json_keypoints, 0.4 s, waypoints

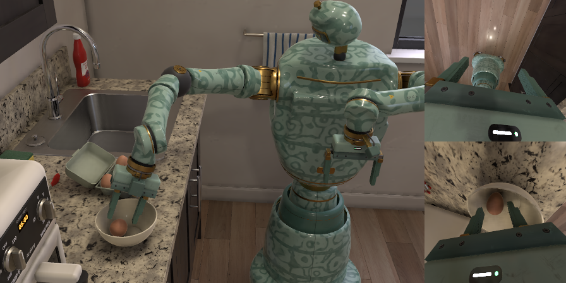R 620 -578 59, 29 -33 -90, -23 89 -40, 52. L 475 -6 104, 0 0 -100, 0 -100 0, 110. Camera 1485 -291 781, -86 -7 -50, -8 100 0
{"right": {"points": [585.4, -538.6, 166.6, 628.0, -610.2, 73.0, 611.4, -546.2, 44.3]}, "left": {"points": [475.6, -6.1, 223.9, 475.5, -71.0, 103.8, 475.4, 59.0, 103.9]}}

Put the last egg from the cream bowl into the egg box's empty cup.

{"right": {"points": [590.7, -543.4, 148.9, 633.0, -616.5, 56.4, 616.6, -552.9, 26.7]}, "left": {"points": [475.1, -5.8, 224.6, 475.0, -70.8, 104.6, 475.1, 59.2, 104.6]}}
